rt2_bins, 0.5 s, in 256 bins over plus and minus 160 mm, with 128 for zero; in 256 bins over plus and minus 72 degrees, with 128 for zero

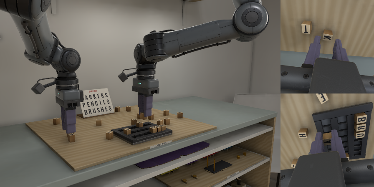R 215 -43 73, 0 0 -100, -100 0 0, 19. L 256 226 56, 0 0 -100, -100 9 0, 29. Base. Camera -478 503 296, 79 -59 -17, -60 -80 0

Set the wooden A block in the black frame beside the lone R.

0 128 127 111 128 128 128 230 128 128 116 128 128 128 177 128 128 128
